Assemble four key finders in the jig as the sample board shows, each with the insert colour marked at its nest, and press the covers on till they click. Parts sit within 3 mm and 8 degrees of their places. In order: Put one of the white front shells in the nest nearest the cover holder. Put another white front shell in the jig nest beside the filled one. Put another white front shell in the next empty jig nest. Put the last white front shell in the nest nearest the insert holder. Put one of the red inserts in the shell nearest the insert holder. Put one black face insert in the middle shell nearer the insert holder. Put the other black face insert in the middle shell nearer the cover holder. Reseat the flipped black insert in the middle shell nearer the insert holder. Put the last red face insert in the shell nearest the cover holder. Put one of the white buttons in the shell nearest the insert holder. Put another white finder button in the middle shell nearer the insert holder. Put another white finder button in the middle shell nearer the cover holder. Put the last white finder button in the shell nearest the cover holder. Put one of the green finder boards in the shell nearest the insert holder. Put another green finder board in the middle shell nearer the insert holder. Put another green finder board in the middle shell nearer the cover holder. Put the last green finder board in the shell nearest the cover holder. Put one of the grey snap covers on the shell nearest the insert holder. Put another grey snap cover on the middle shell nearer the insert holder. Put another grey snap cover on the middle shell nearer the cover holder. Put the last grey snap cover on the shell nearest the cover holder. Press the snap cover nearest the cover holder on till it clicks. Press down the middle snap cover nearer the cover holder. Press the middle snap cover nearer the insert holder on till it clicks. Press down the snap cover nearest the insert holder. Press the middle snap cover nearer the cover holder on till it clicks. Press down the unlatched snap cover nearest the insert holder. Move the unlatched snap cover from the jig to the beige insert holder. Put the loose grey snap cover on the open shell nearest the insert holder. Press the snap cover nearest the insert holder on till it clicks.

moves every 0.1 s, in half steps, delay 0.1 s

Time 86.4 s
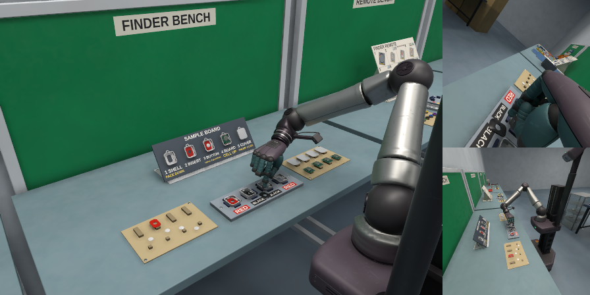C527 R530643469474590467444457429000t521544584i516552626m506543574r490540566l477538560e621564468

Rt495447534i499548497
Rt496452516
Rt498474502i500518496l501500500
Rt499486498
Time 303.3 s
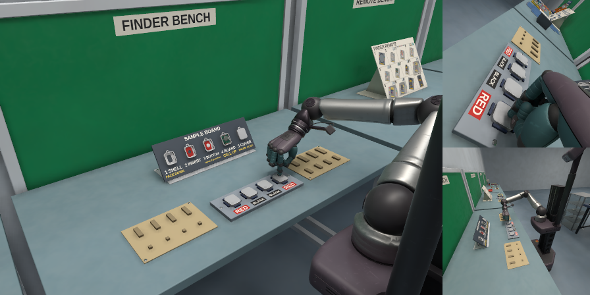C527 R545647491483598488422479442000t521544580i517548625m506544574r490540566l478538560e646589470

hold
R496504497
R496506497
R496508499
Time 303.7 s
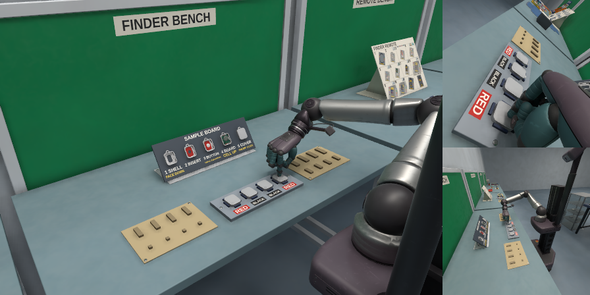C527 R544647491483598488422479442000t521544580i517547624m506544574r490540566l478538560e646589470

R498512500
R500516500
R500520500
R500522500
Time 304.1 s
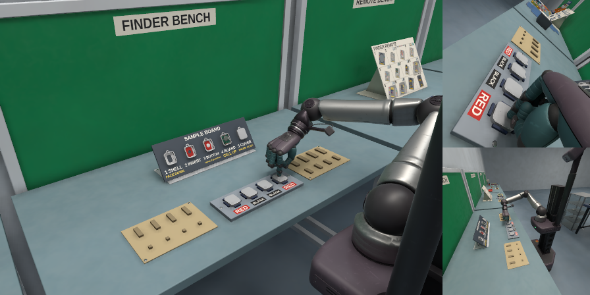C527 R544647491483598488422479442000t521544580i518545624m506544574r490540566l478538560e646589471

Ri499503501
hold
Ri499504501
Ri499505502
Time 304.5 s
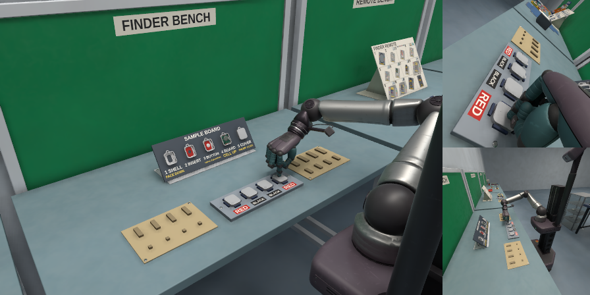C527 R544648491482598487422478442000t521544580i518545623m506544574r490540566l478538560e646590471

Ri499506502
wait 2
R498500498i498506502
R491482493i498507502
R464474472
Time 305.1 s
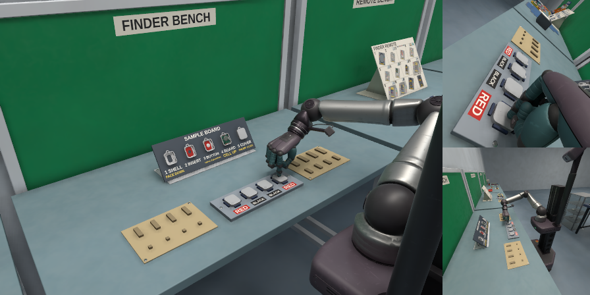C527 R544648491483598487422479442000t521544580i518546624m506544574r490540566l478538560e646590471

R439472450i499503501
R430484440i500499500
R438498446e469490519
R459512465i500498499
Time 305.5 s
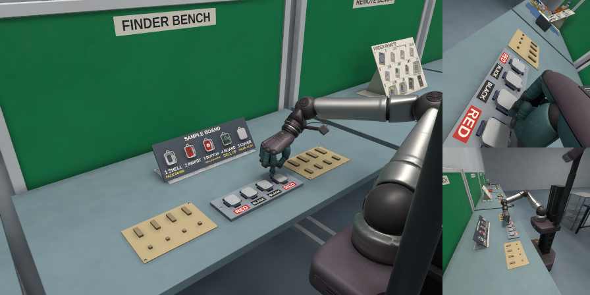C527 R537644486483598488422479441000t521544580i517550625m506544574r490540566l478538560e642586471

R479518480
R493522491
R499522496
R500518498
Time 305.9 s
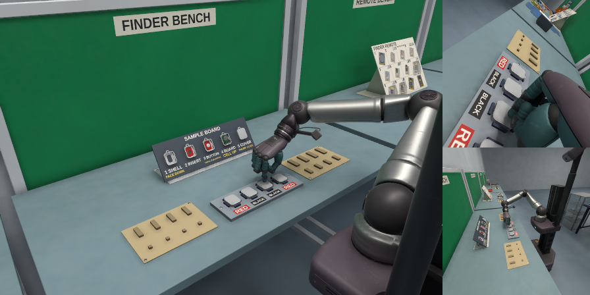C527 R532647481483598488422479442000t521544580i517548624m506544574r490540566l478538560e640586474

R500518500i499503501
R500520500
R502522500
hold
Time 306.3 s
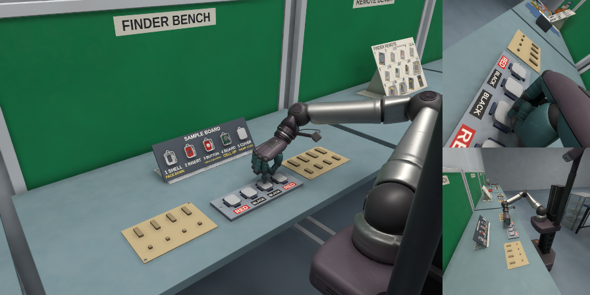C527 R531647481483598487422479442000t521544580i517547624m506543574r490540566l478538560e640587474

R502522500i499503501
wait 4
R496500497i500503501
R489482490
R462476470
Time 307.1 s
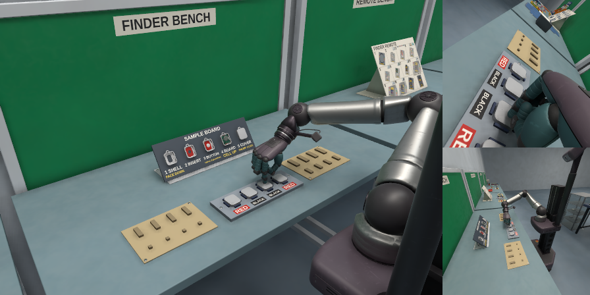C527 R531647481483598487422479442000t521544580i517547624m506544574r490540566l478538560e640587474

R435474449i500499500
R426484440i500498500
R433498447
R457512465
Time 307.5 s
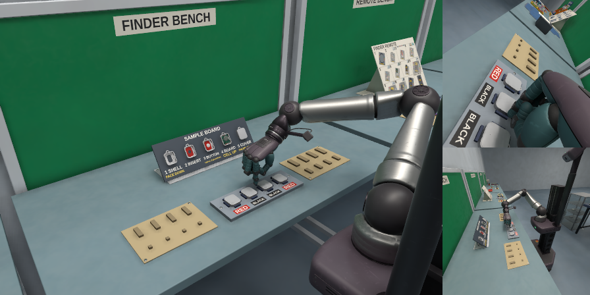C527 R522644474483598488422479441000t521544580i517548625m506543574r490540566l478538560e635583475

R477520480
R493522491
R499522496
R500518498
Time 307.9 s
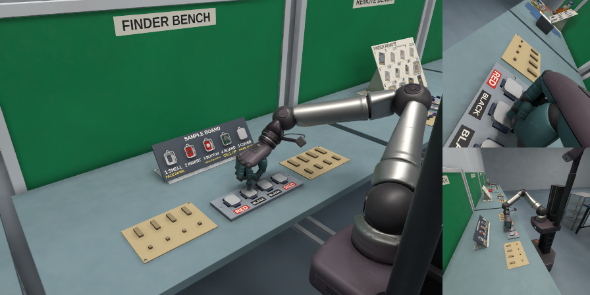C527 R518647471483598488422479442000t521544580i518547624m506543574r490540566l478538560e630583478

R502518498
R502520500i499502501
R502522500
Ri499503501
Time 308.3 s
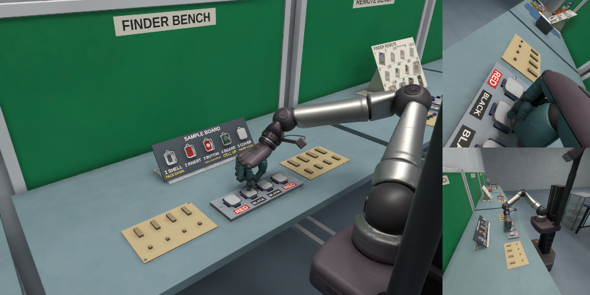C527 R518647471483598488422479442000t521544580i517546624m506544574r490540566l478538560e630583478

hold
Ri499503501
hold
Ri499504501
hold
